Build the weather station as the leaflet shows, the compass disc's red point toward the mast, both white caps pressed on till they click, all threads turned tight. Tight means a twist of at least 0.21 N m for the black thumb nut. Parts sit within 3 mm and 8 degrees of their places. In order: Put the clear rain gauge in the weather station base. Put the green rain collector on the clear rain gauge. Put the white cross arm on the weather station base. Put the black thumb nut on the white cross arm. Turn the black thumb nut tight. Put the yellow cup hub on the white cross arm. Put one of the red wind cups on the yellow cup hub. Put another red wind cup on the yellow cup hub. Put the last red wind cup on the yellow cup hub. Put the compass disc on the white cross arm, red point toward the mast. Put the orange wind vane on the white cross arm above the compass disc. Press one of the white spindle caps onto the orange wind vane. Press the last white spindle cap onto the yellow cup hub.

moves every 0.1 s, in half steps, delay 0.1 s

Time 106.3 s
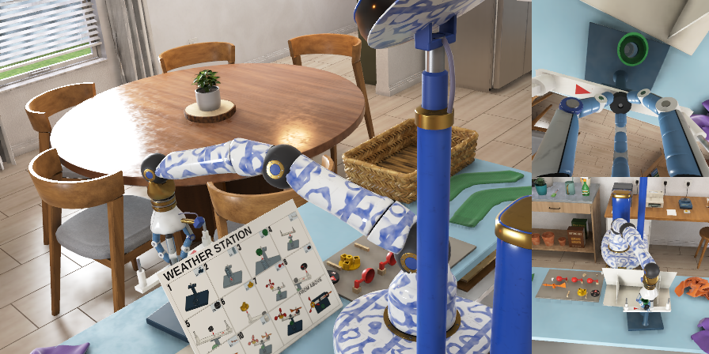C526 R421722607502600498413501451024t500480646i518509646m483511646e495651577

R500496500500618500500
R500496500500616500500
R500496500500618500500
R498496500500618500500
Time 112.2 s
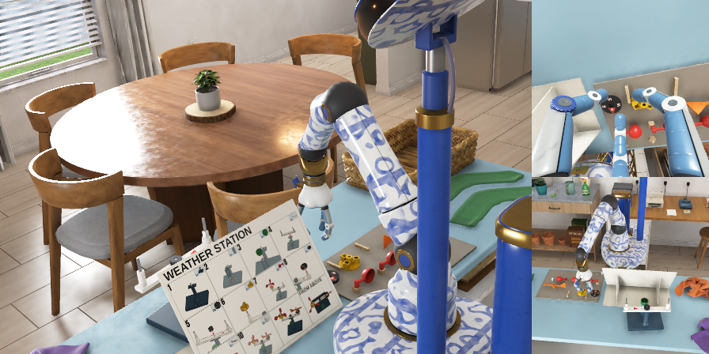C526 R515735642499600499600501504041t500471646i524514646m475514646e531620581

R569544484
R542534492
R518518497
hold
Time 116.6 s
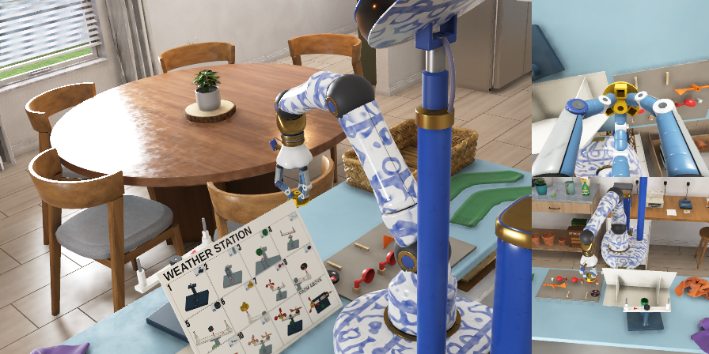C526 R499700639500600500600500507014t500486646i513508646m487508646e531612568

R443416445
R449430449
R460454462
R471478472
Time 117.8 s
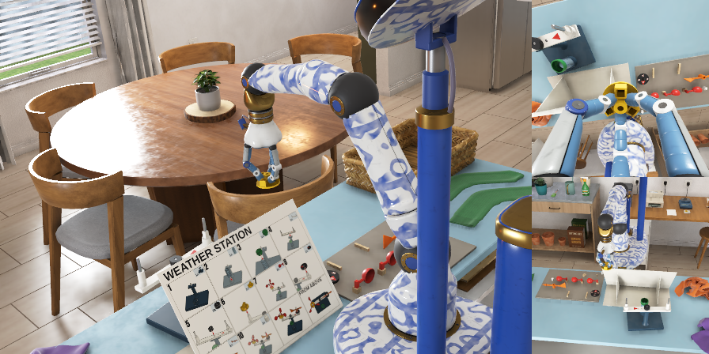C526 R483679624499600500600501506014t500486646i513508646m487508646e531609558

B504537501
Rm511493495 B504543501
B504546500
B504545500
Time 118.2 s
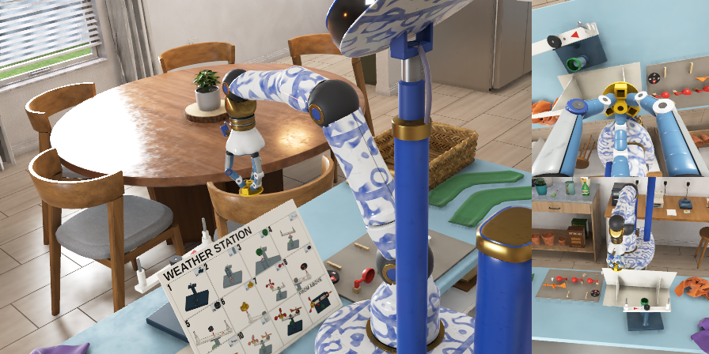C526 R470679614500600500600501507014t500486646i513508646m487508646e519609549

B504542500
B503535500
B502524501
B502513501
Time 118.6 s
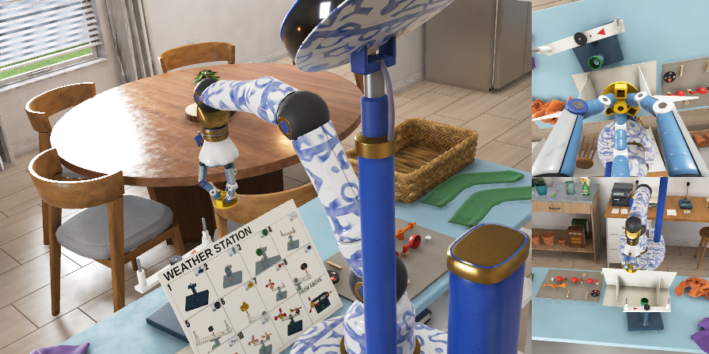C526 R455679602500600500600500507014t500486646i513508646m487508646e505609538

hold
hold
hold
hold
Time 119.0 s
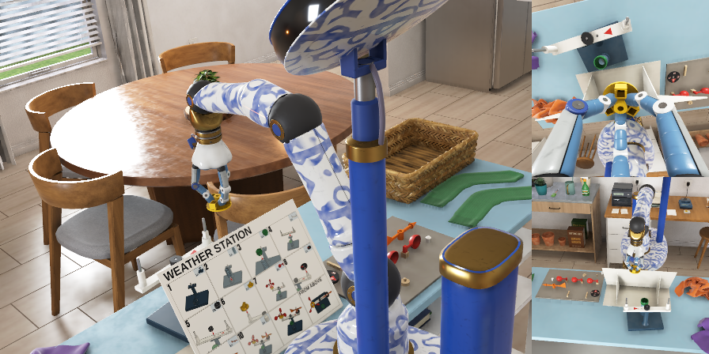C526 R453679601500600500600500507014t500486646i513508646m487508646e502609536

hold
hold
hold
R498500500
R484504495500498500500i489492494m512493493
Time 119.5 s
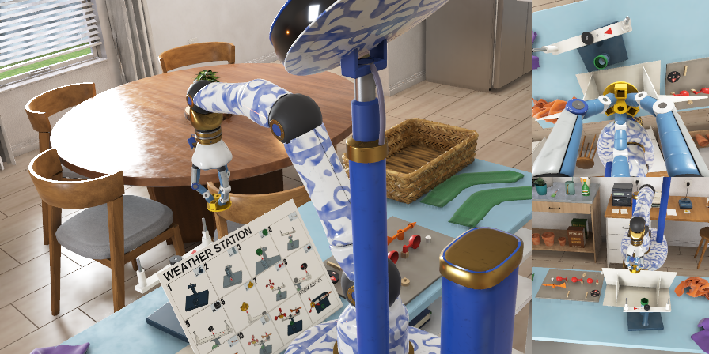C526 R453679600500600500600500507014t500486646i513508646m487508646e502609536

R466510490500494500500
R441518485500488500500
R419526480500484500500
R403530475502482500500
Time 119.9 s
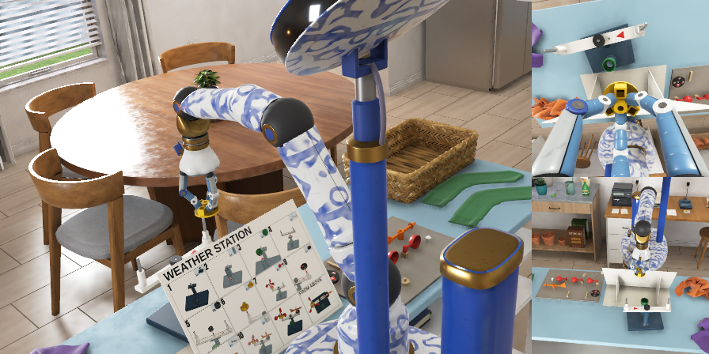C526 R443682598500600500599500513014t500486646i514508646m487508646e498611537

R395534470502480502500
R393536470502480502500
R395536472502480502500
R401538473500480502500
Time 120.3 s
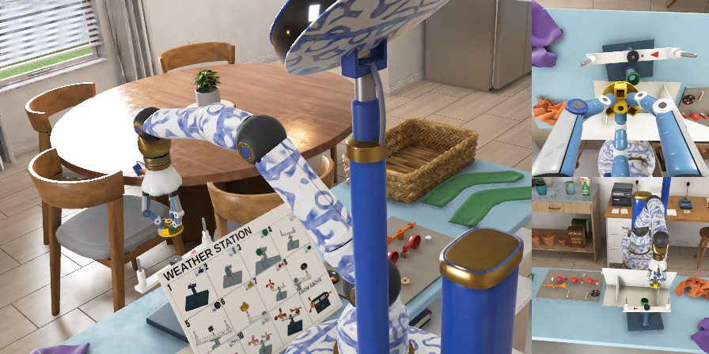C526 R421689591500600500596500528014t500486646i514508646m487508646e486619539

R415538476500482502500
R439532483502488502500
R462526492502492502500
R482514497
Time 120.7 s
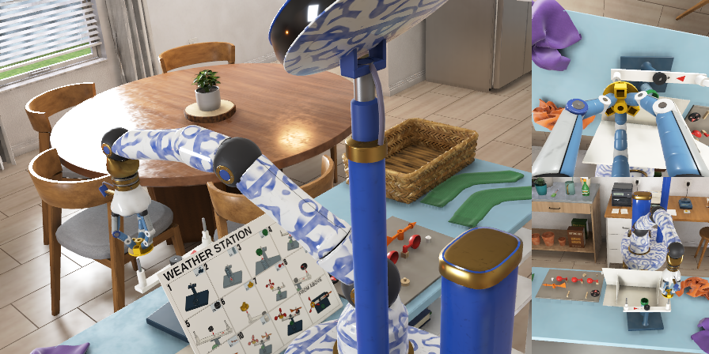C526 R404697586499600501592500538014t500486646i514508646m487508646e474630541

R496504500500498502500i488493493m510492494
hold
hold
R498510500496500502500
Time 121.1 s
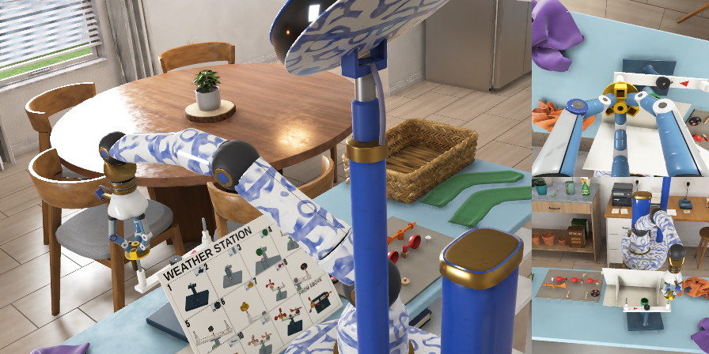C526 R403698586498600501592501540014t500486646i513508645m487508646e472631541

R496518502494500502500
R498516502496500502500
R500510500
R500508500
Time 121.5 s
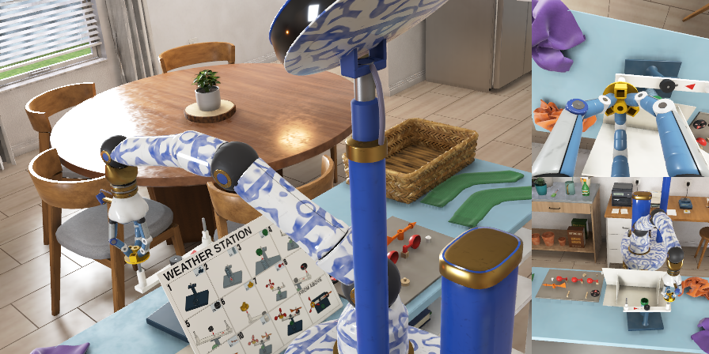C526 R402702586497600497592503540014t500486646i513508645m487508646e472632543

R500508500
hold
hold
hold
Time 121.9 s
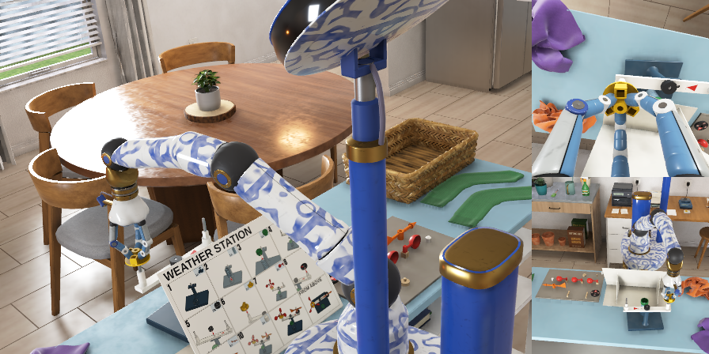C526 R402703586497600498592503540014t500486646i513508645m487508646e472633543

R500514500
R500528502498500500500
R500532502
R502528500
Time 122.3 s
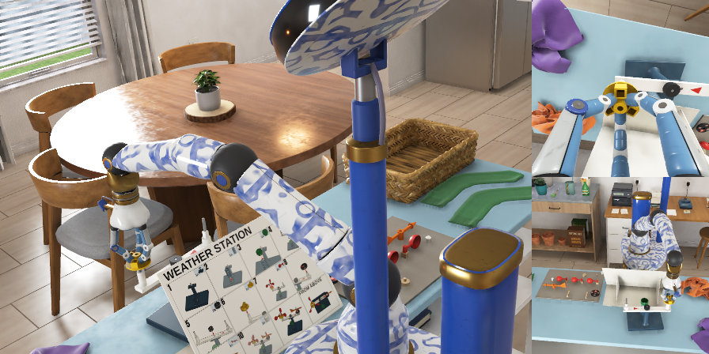C526 R402707586497600497592504540014t500486646i513508645m487508646e471633543

R502522500
R500516500
R500508500i489492494m511493494
R500502500
